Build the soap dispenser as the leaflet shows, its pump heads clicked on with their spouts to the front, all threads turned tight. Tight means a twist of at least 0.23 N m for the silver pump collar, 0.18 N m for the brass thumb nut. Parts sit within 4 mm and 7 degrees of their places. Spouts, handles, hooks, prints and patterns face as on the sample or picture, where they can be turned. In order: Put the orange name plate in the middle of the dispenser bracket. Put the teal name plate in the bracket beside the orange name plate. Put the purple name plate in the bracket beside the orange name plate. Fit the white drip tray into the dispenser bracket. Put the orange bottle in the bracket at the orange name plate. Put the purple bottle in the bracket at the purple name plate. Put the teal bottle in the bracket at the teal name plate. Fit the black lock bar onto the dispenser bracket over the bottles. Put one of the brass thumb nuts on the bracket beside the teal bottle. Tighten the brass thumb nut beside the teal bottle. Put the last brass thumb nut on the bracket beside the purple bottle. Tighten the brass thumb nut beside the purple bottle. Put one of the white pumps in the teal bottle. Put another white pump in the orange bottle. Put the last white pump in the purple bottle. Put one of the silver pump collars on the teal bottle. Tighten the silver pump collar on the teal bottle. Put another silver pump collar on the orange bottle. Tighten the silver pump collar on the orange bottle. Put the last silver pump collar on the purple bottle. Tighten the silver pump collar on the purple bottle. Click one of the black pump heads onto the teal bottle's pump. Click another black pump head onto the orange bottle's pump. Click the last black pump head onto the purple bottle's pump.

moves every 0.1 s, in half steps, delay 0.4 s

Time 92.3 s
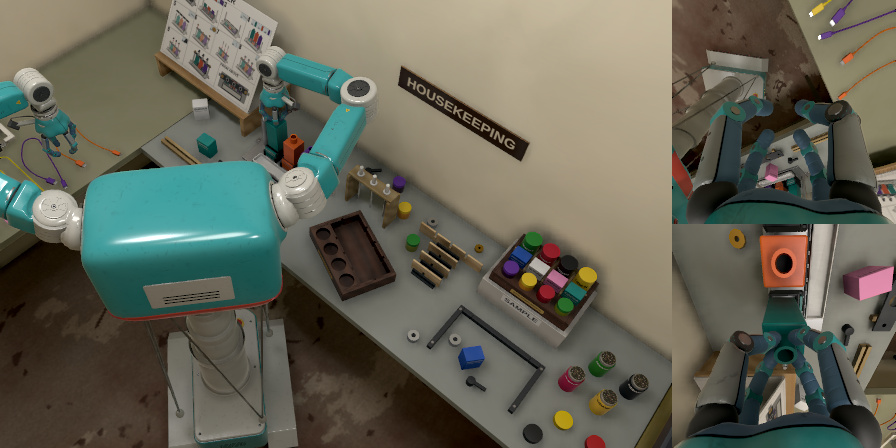C556 R469846578501600499400501495015t500487623i515500623m500515623r486500622e527784536 L332820523501600499412501547035t500524623i524500623m500476623r476500623e285761467

Rt501522486i466502474m504466475r529502479
Rt501522486i466502474m504466476r529502479
Rt501522486i466502474m504467476r529502479
R502498499t501522486i466502474m504467476r529502479
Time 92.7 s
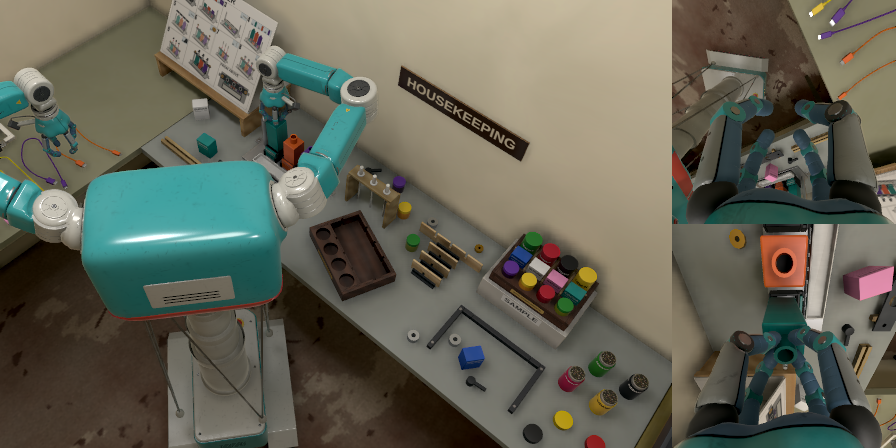C556 R469846578501600499400501495015t500487623i515500623m500515623r486500622e527784536 L332821523501600499412501547035t500524623i524500623m500476623r476500623e285761467

R502492499t501522486i466502474m504467476r529502479
R501486498t501522486i466502474m504466475r529502479
Rt501522486i466502473m504466475r529502479
R499492498t501522486i466502473m504466475r529502479
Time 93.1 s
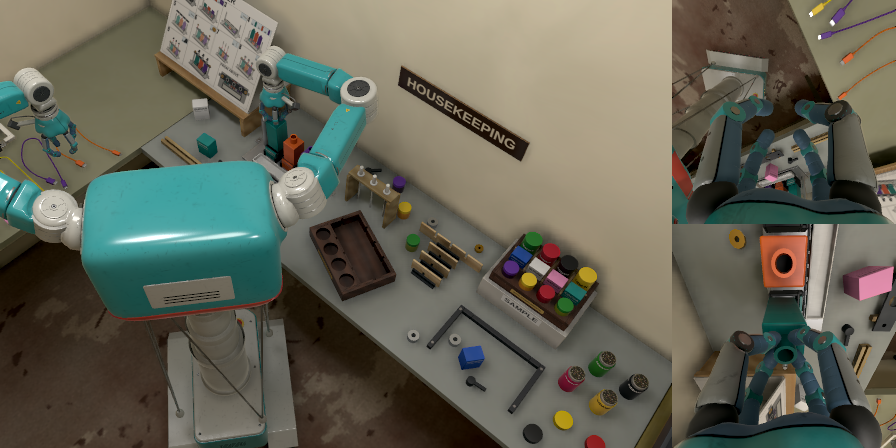C556 R469846578501600499400501495015t500487623i515500623m500515623r486500622e527784536 L332820523501600499412501547035t500524623i524500623m500476623r476500623e285761467

Rt501522486i466502473m504466475r529502479
Rt501522486i466502473m504467475r529502479
Rt501522486i466502473m504467475r529502479
R499500498t501522486i466502473m504466475r529502479
